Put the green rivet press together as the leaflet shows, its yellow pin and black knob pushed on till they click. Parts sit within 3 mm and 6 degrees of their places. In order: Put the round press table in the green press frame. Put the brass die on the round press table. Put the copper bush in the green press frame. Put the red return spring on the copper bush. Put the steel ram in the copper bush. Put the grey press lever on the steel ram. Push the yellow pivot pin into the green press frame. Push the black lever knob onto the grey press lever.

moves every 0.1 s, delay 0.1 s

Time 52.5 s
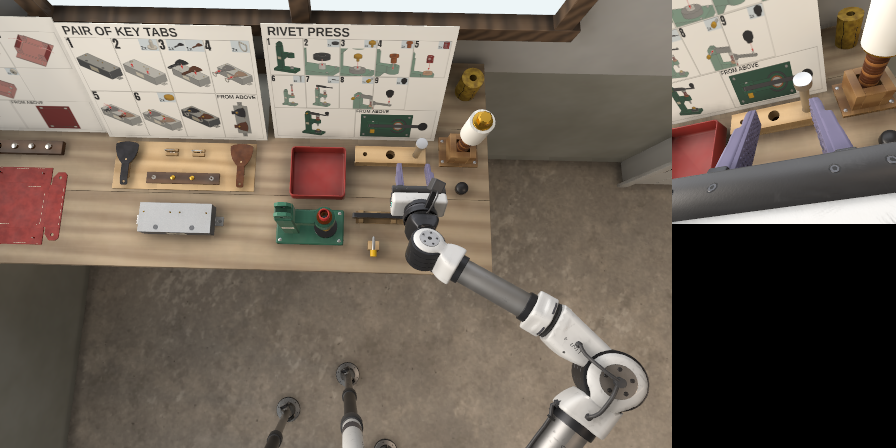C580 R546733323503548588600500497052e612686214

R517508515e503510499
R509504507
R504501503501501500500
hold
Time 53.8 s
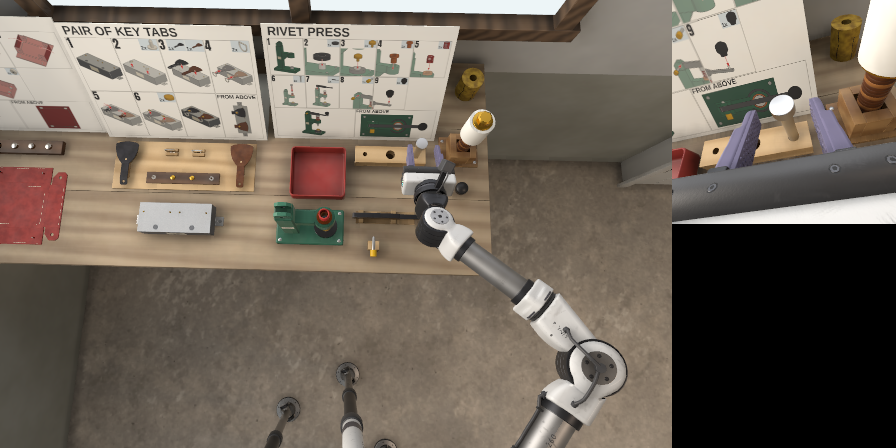C580 R550741336503546589600500497052e607693219

R500504509e495501503
hold
R501500501
hold
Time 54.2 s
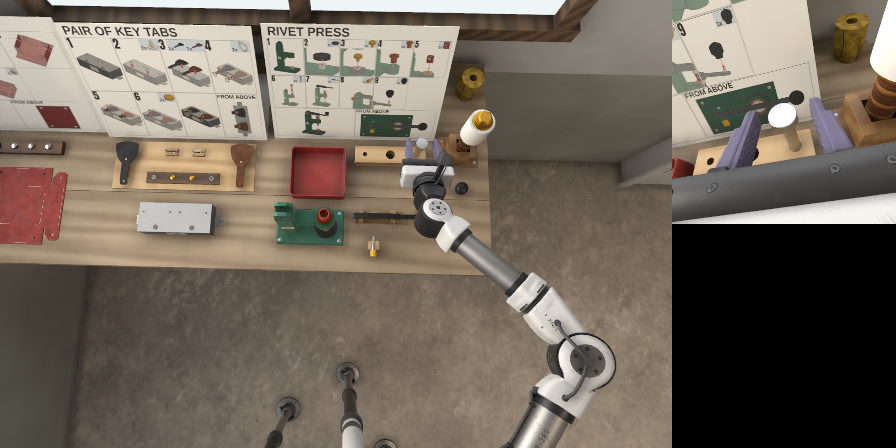C580 R550742339503546589600500497052e605694220

R500500500500500500460
R500500500500499500460
R500500500500499500460
R500500500500500500500
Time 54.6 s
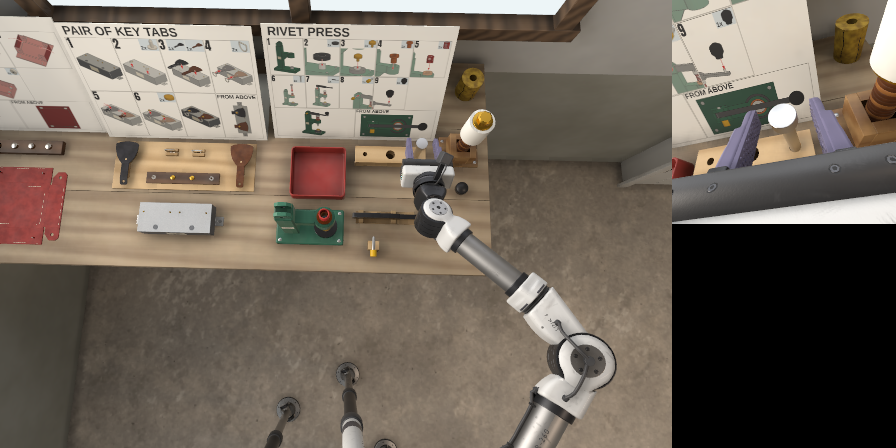C580 R550742339502546589600500497052e606694220

hold
R500500500500500500461
hold
hold
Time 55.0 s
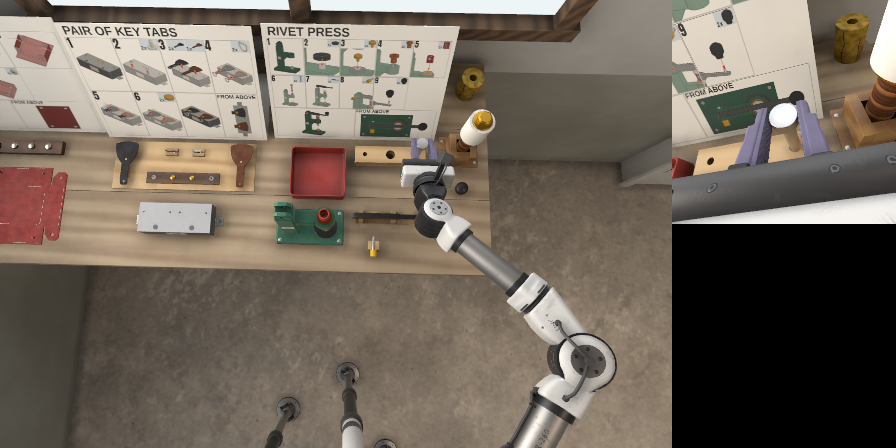C580 R550742339503546589600500497027e606694220

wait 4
R500494500
R500487500
R499477500
R498472498
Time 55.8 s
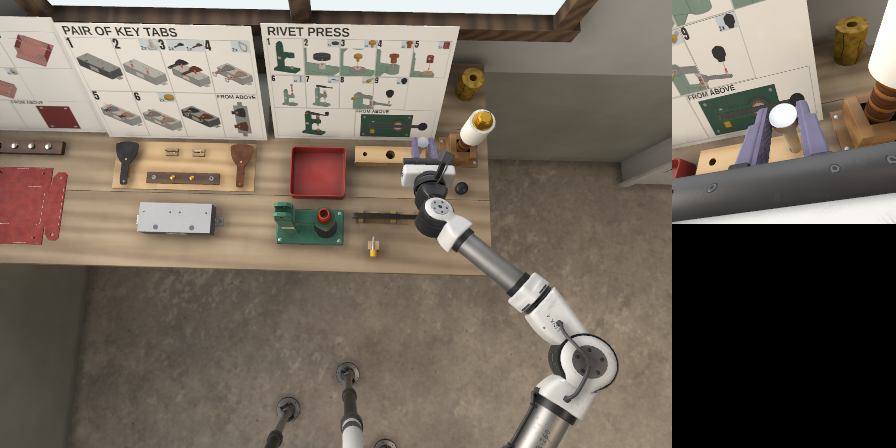C580 R550739339503546589600500497027e606691219

R494471493e501480497
R487472486e502481496
R478475476e501481496
R471477468e500481496
